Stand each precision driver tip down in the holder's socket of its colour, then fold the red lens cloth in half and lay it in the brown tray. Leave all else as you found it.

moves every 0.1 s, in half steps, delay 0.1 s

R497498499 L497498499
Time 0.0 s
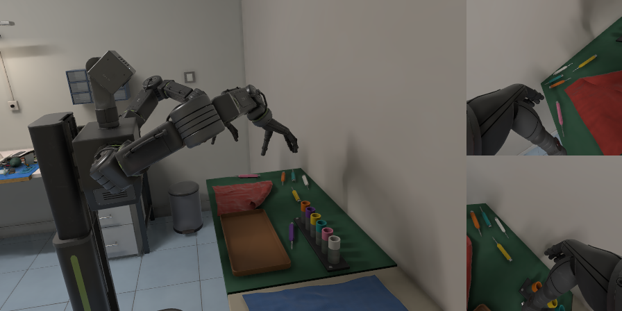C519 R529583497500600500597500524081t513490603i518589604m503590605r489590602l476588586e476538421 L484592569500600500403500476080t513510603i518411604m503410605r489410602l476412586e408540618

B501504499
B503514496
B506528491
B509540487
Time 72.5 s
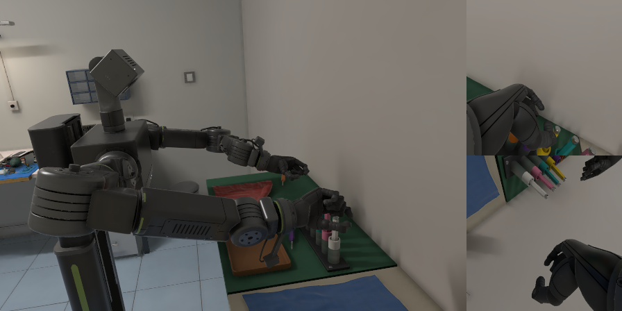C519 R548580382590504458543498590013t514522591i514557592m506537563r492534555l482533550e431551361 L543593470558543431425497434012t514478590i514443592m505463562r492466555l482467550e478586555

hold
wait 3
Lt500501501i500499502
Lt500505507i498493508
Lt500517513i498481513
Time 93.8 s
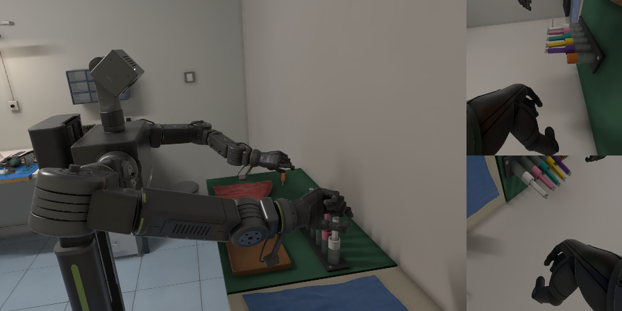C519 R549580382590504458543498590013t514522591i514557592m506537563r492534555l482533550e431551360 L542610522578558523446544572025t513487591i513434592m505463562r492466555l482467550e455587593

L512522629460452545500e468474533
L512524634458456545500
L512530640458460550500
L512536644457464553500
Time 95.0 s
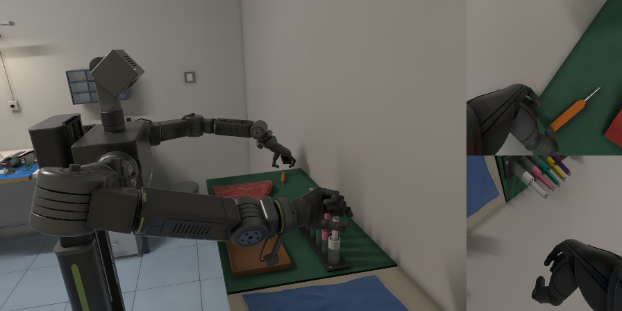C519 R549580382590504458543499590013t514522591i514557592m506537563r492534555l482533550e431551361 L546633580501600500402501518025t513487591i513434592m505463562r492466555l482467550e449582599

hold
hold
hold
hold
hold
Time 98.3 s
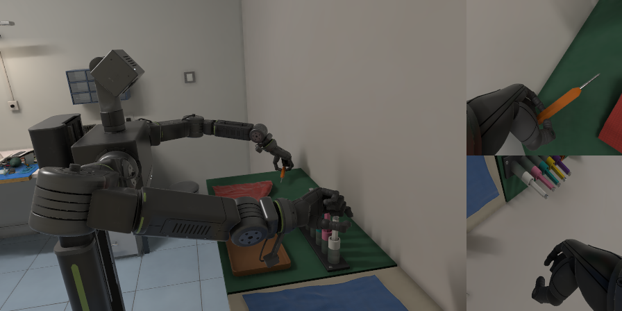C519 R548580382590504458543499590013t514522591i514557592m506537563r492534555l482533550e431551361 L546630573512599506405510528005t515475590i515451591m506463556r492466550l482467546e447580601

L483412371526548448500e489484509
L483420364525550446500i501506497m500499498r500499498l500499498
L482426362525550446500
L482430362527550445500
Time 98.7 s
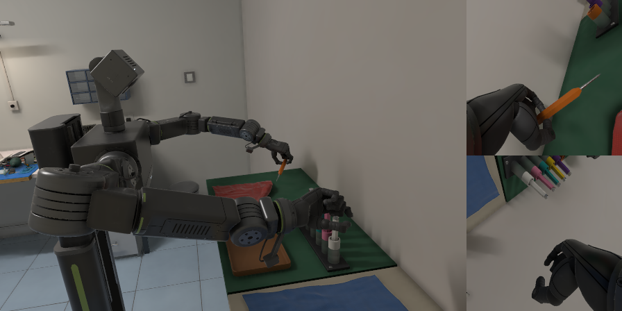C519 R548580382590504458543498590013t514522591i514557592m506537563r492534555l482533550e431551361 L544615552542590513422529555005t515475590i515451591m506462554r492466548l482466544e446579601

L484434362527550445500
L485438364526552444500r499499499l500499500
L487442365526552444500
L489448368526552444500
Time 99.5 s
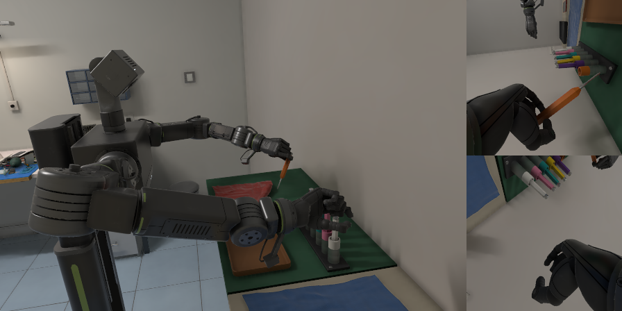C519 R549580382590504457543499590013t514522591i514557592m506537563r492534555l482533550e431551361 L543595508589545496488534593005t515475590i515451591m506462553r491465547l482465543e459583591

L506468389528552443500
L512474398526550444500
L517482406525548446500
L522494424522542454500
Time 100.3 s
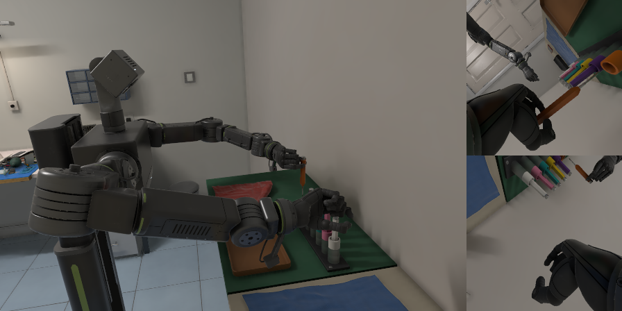C519 R549580382590504457543498590013t514522591i514557592m506537563r492534555l482533550e431551361 L549590479591503459541502591005t515475590i515451591m506462553r491465547l482465543e471582574

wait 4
L497498503
hold
hold
L497510503497500499500
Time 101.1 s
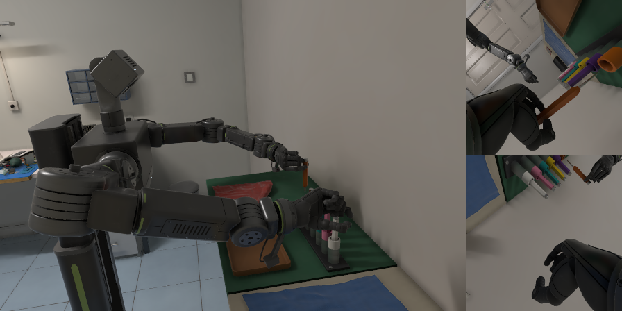C519 R549580382590504458543498590013t514522591i514557592m506537563r492534555l482533550e431551361 L550590479591503459541501591005t515475590i515451591m506462553r491465547l482465543e471582574

L498524501
L498542501495500498500
L498552501
L499558503
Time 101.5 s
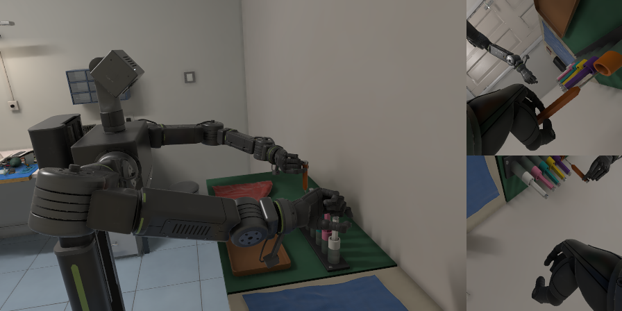C519 R549580382590504458543498590013t514522591i514557592m506537563r492534555l482533550e431551361 L550594478591502458542502591005t515475590i515451591m506462553r491465547l482465543e470588573

L499560503
L496554502
L496548502
L498540501
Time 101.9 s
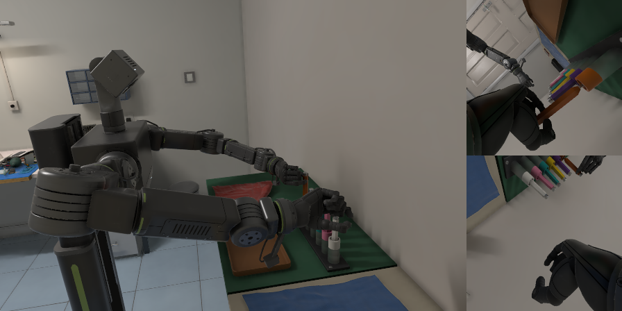C519 R549580382590504458543499590013t514522591i514557592m506537563r492534555l482533550e431551361 L550604478591501458542503591005t515475590i515451591m506462553r491465547l482465543e469596572

L498534501
L496522502
hold
hold
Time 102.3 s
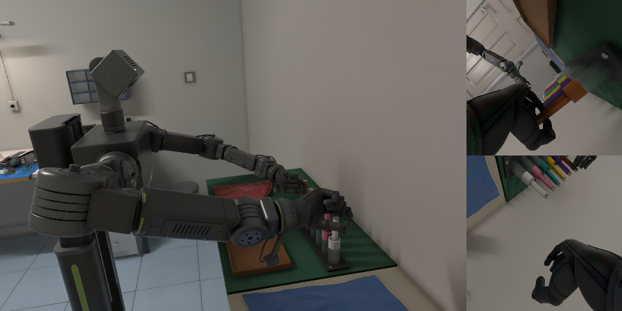C519 R549580382590504458543498590013t514522591i514557592m506537563r492534555l482533550e431551361 L550609478591501458542503591005t515475590i515451591m506462553r491465547l482465543e468599571

hold
hold
L499500503t500498499i500503498
L499502503t499500500i500501500
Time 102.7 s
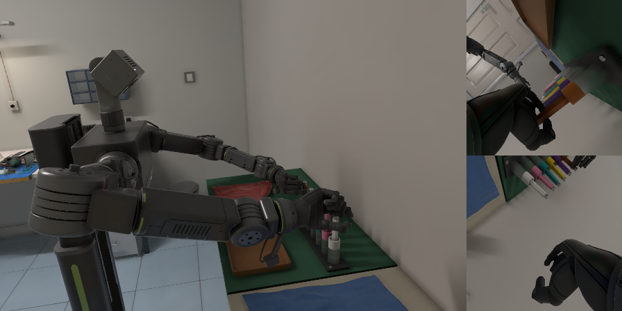C519 R549580382590504458543498590013t514522591i514557592m506537563r492534555l482533550e431551361 L550609478591501458541503591005t515475590i515451591m506462553r491465547l482465543e468599571

Lt500501500i500499500
Lt500502500i500499500
Lt500503500i500498500
Lt500503500i500497500
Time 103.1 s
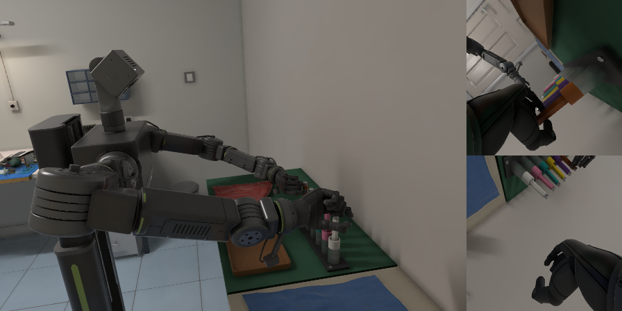C519 R549580382590504458543498590013t514522591i514557592m506537563r492534555l482533550e431551361 L550610479591501458541503591008t515477591i515449592m506462553r491465547l482465543e468600571

Lt499504500i499494500m500501503r500500502l500502502
Lt500501500m500500505r500501503l500501503
Lt500499500m500500505r500501506l501502504
R496494502 L498494501m500500505
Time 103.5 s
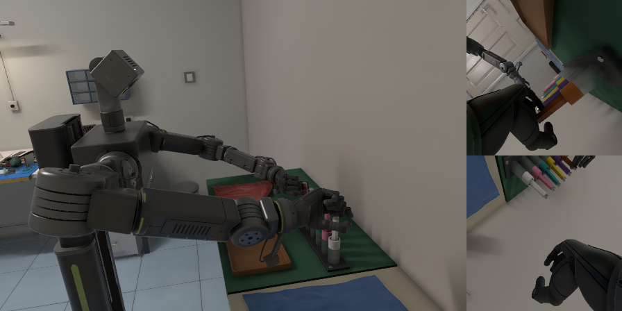C519 R549580382590504458543498590013t514522591i514557592m506537563r492534555l482533550e431551361 L550610479591501458541503591014t514479591i514444592m506462557r491466550l481466546e468600571

R496486502e502488499 L498486501m500501504l500500501e501488497
R496472502e502476499 L496472502m500501504r500501502l500500501e501474497
R496458502e504462498 L496458502r500500502l500500501e501460497
R496444502e502452499 L496446502e501448497
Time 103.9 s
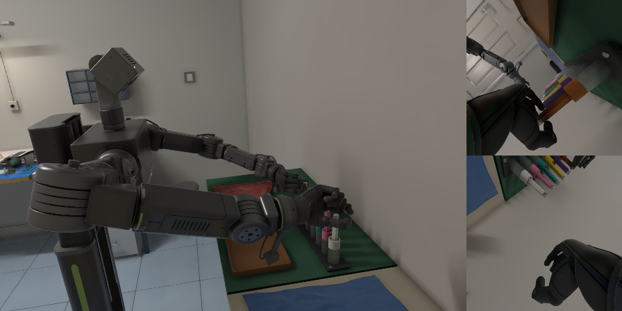C519 R549577382590504458543498590013t514522591i514557592m506537563r492534555l482533550e431547361 L550606478591501458542503591012t514478591i514443592m506464562r491466554l482467548e468596571

R496432502e501442502 L498434501l500500501e502438499
R496432502e501440502 L499432503r500500501l500500501e504436498
R496436502e503444501 L497436503e502440499
R496440502e502446499 L497442503l501500501e501444497
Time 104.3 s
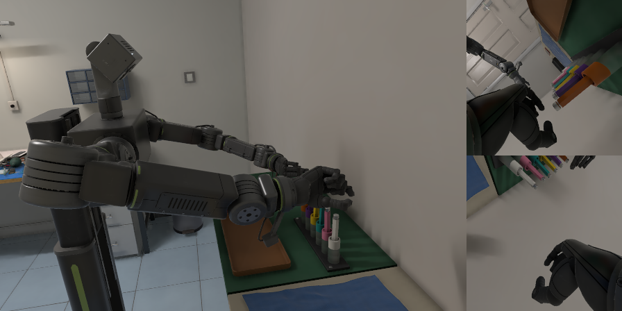C519 R548567382590504458543498590013t514522591i514557592m506537563r492534555l482533550e431537361 L550596478591501458541503591012t514478591i514443592m506464562r491466555l481467549e468586571

R498438501e502446499 L496440502e501442497
R498438501e502444499 L498440501e501442497
R497438503e503444501 L498440501e501440497
R497444503e504446498 L498444501e501444497
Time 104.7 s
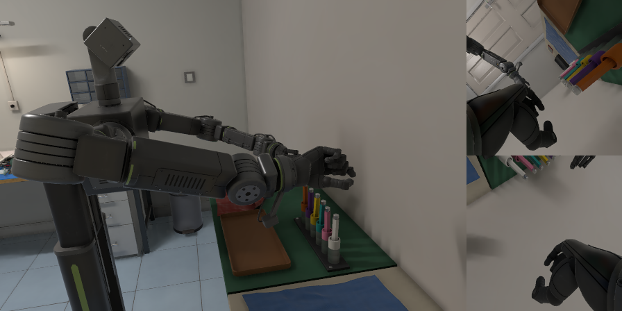C519 R549557382590504458543498590013t514522591i514557592m506537563r492534555l482533550e431528361 L550586478591501458541503591012t514478591i514443592m506464562r491466556l482467550e468577571

R497440503e502446499 L497442503e501442497
R496442502e502446499 L497442503e501444497
R496442502e502446499 L497442503e501444497
R496442502e502446499 L496442502e501444497
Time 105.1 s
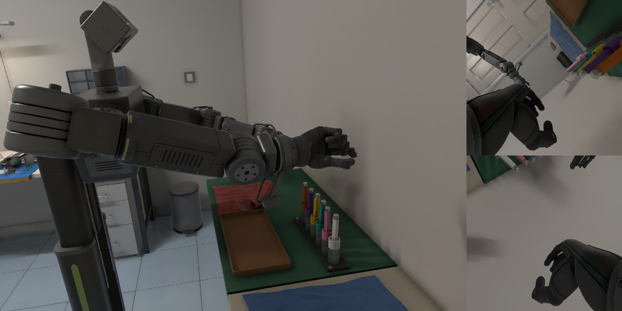C519 R549548382590504458543498590013t514522591i514557592m506537563r492534555l482533550e431519361 L550577478591501458542503591012t514478591i514443592m506464562r491466556l482467550e468568571

R496440502e502446499 L496440502e501442497
R496440502e502446499 L496440502e501442497
R496440502e502446499 L498440501e501442497
R496446502e504450498 L498446501e500448496
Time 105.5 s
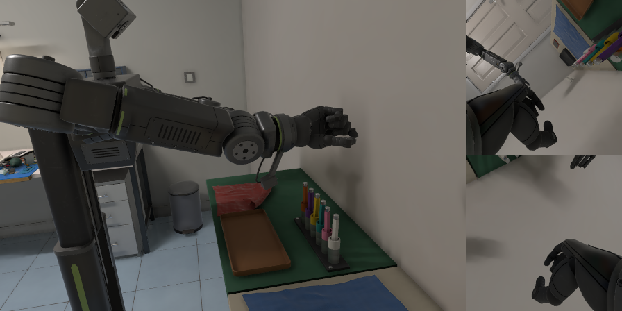C519 R549538382590504458543499590013t514522591i514557592m506537563r492534555l482533550e431509361 L550568478591501458541503591012t514478591i514443592m506464562r491466556l482467550e468558571

R496456502e506456498 L498458501e500456494
R496472502 L497472503e498470496
Le500484496
hold
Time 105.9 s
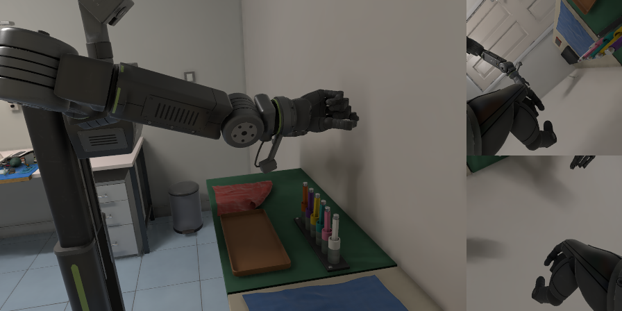C519 R549533382590504458543498590013t514522591i514557592m506537563r492534555l482533550e431503361 L550563478591501458542503591012t514478591i514443592m506464562r491466556l482467550e468552571

hold
hold
hold
B498507500
B494520500
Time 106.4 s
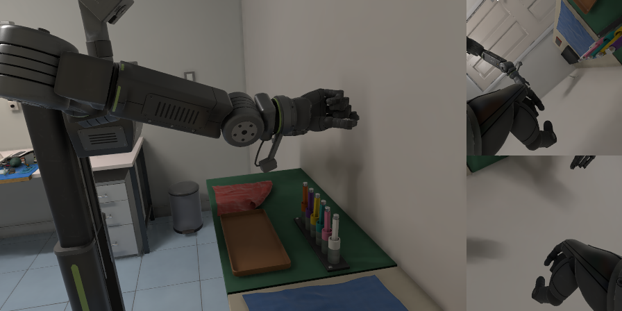C519 R549533382590504458543498590013t514522591i514557592m506537563r492534555l482533550e431503361 L550563479591501458541503591012t514478591i514443592m506464562r491466556l482467550e468552572

B489535500
B485547500
B483553500
B483553500
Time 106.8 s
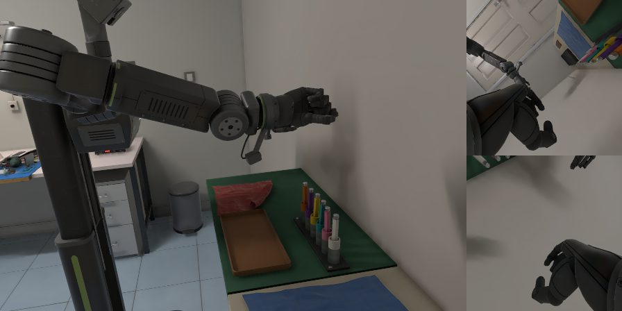C519 R540532400590504458542499591013t514522591i514557592m506537563r492534555l482533550e423502379 L541562497591501459541503591012t514478591i514443592m506464562r491466556l482467550e459552590

B485548500
B488537499
B493523499
hold
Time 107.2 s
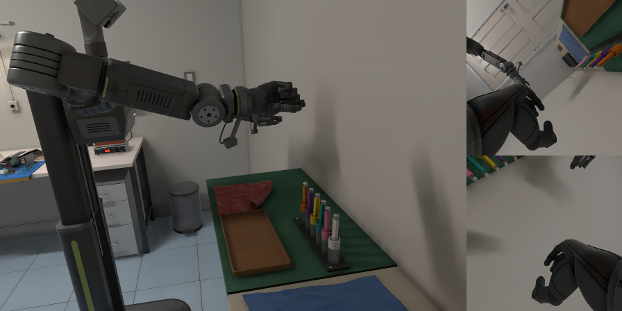C519 R532532417590503457543499590013t514522591i514557592m506537563r492534555l482533550e415503394 L533562513591501458542503591012t514478591i514443592m506464562r491466556l482467550e452552604

hold
hold
hold
hold
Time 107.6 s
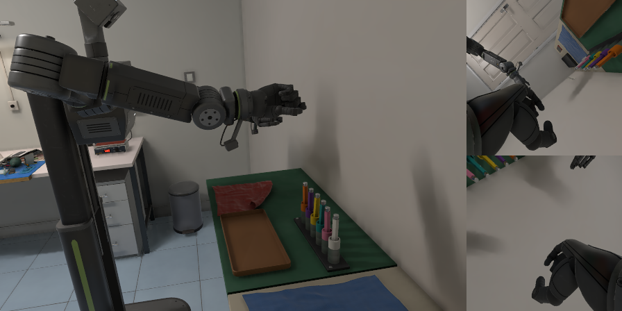C519 R533534414590504457543498590013t514522591i514557592m506537563r492534555l482533550e415503394 L535563511591501458542503591012t514478591i514443592m506464562r491466556l482467550e452552604

hold
hold
hold
hold
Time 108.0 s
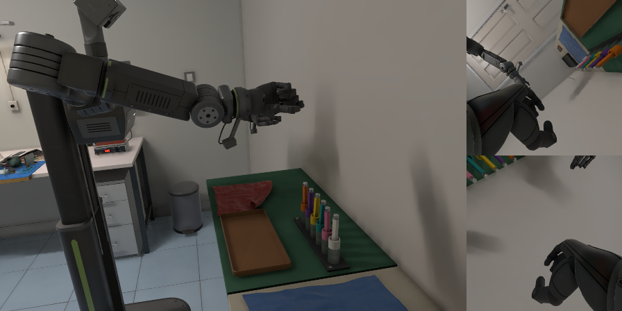C519 R532533415590504457543499590013t514522591i514557592m506537563r492534555l482533550e415503394 L534562512591501458542503591012t514478591i514443592m506464562r491466556l482467550e452552605

hold
hold
hold
hold
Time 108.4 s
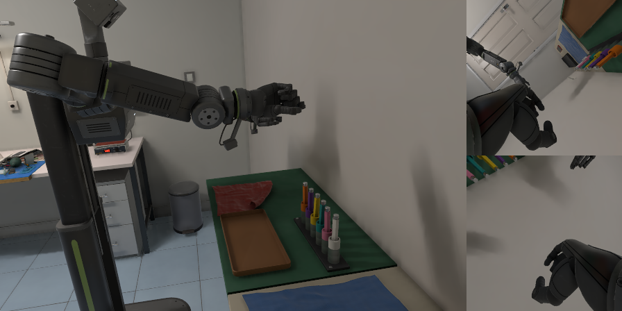C519 R533533415590504457543498590013t514522591i514557592m506537563r492534555l482533550e415503394 L534562512591501458542503591012t514478591i514443592m506464562r491466556l482467550e452552605

Rt500497504i499505506m499500505r500499502
Rt500487512i500516513m499504521r500499514l501498507
Rt500475513i501526512m498524538r498515538l500503526
Rt501472508i504525506m498544536r498539545l497526540
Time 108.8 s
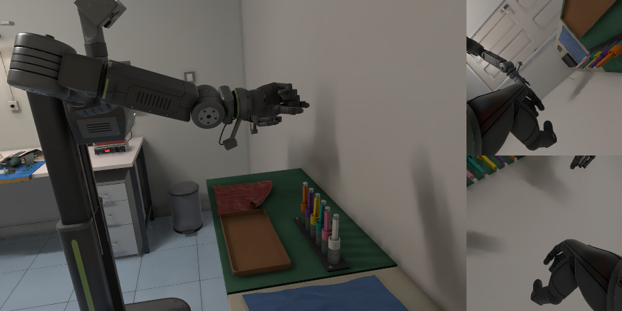C519 R533533415590504457543498590035t514510602i514574604m504541584r492533572l483531559e415503394 L534562512591501458542503591012t514478591i514443592m506464562r491466556l482467550e452552605

Rt499480502i504515500m498547521r497551532l493549531
Ri503506499m501527506r500543510l493550511
Rt498497499m501515500r500520499l498529498
Rr501510498l500512495
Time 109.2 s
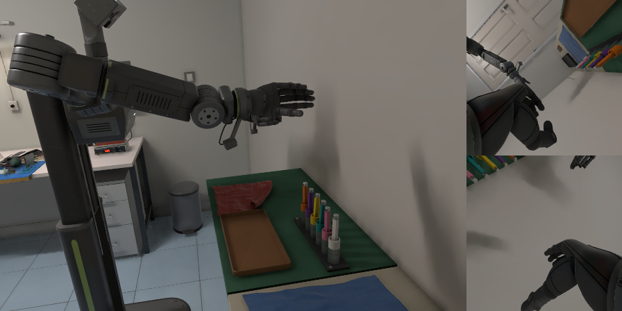C519 R533533415590504457543499590081t513490604i518589604m503585606r489585603l476582589e415503394 L534562512591501458542503591012t514478591i514443592m506464562r491466556l482467550e452552605

Rr500505499l501506497 Li500499500
Rl500505497 Lt500504505i499495506m499500506r500501502
Lt500513512i500484513m499494522r500501514l501502508
Lt500525513i502474512m498474538r498485538l500498526
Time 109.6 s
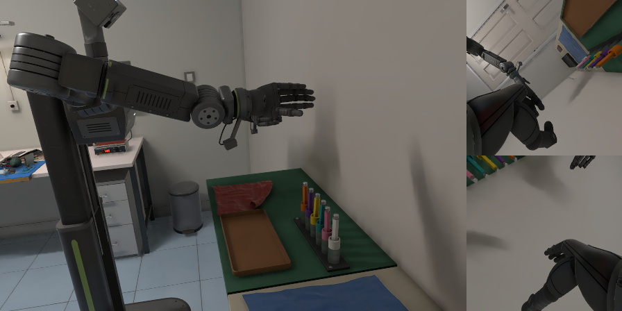C519 R533533415590504457543498590081t513490603i518589604m503589606r490590602l477586587e415503394 L534562512591501458542503591019t514482596i513436599m504464570r491468559l482468551e452552605

Lt501528508i501476506m499454536r498457544l497474540
R496498502 Lt498519502i502489501m501457522r498445531l494450530
Lt498510499i502494499m499473505r500461510l495451512
Lm499485499r500479499l496468496
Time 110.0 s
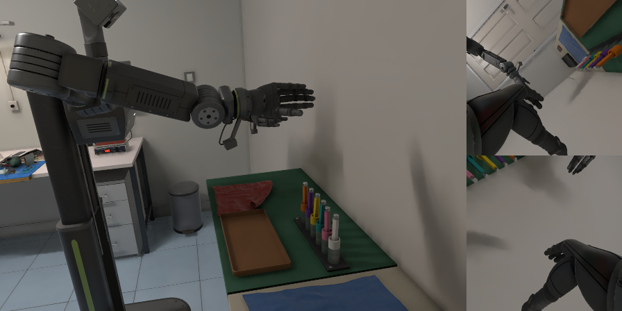C519 R533533415590504457543499590081t512490603i518589604m503589606r490590602l477586587e415503394 L534562512591501458542503591080t513509604i516413605m504419606r489418604l478426591e452552605

Lr500492498l499487495
Lt500498501i501500500m500499500r500497499l499496498
L491504510498498501500t500491501i500506501m500507500r500507500l500503501
L482514520497498503500i500511501m500511500r500511500l500507504
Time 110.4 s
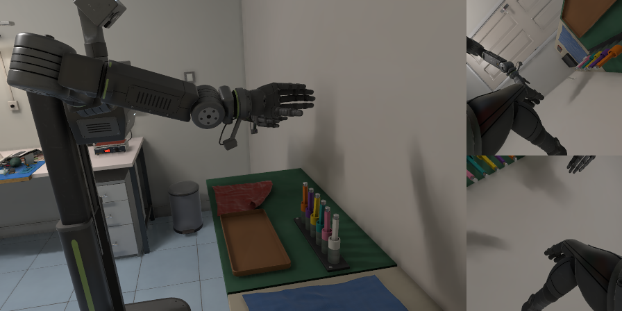C519 R533533415590504457543498590081t512490603i518589604m503589606r490590602l477586587e415503394 L534562512591501458541503591080t513508604i518413605m503414605r489413602l476415587e452552605

L470530538491490515500t500491501i500507501m500505500r500505500
L457546553483482527500i500505500m500504500r500504500
L450556562473472539500t500502501i500501500m500501500
L446562563468466548500t500497501i500504501m500503500
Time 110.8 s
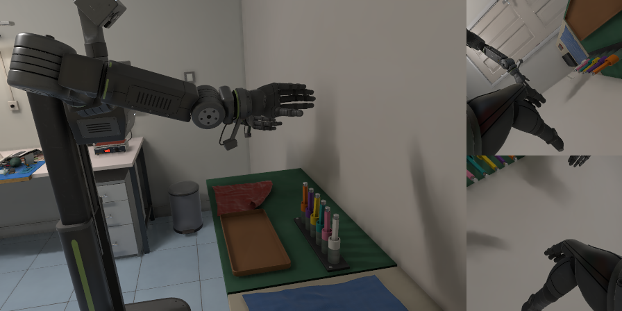C519 R533533415590504457543498590081t512490603i518589604m503589606r490590602l477586587e415503394 L528569519594510466533515593065t513499606i517422606m503421605r489421602l476421590e445560611

L451562559464462554500t500502498i500501500m500501500
L454562556462458555500t500501499
L459560552460456555500t500502498
L460560551460454555500t500500499i500498500
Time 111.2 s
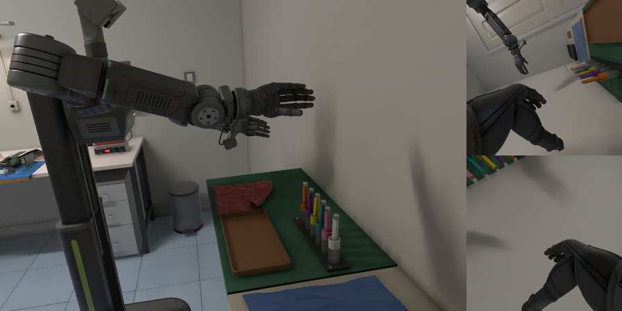C519 R533533415590504457543498590081t512490603i518589604m503589606r490590602l477587586e415503394 L521580529593533482503540592066t513501605i517423606m503422605r489422602l476421590e431574613

L462558550461454553500t500494501i500503500m500502500
L464558549461452553500t500498500i500500499m500499500
L465558547462450550500m500499500
L467558546462448550500i500498500m500499500
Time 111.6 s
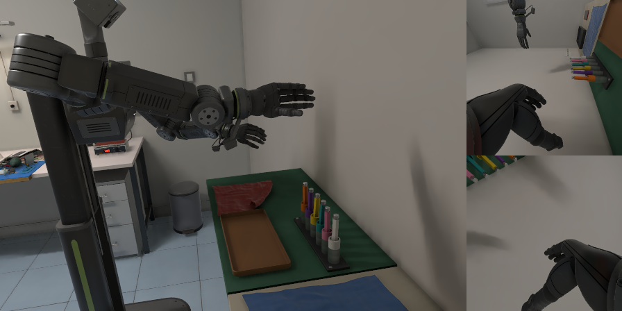C519 R533533415590504457543498590081t512490603i518589604m503589606r490590602l477587586e415503394 L515590537581558495466554577062t513498605i517423605m503422605r489422602l476421590e417587607

L469558545462446548500
L471558545463444548500
L471560545465444547500
L470560543465442547500
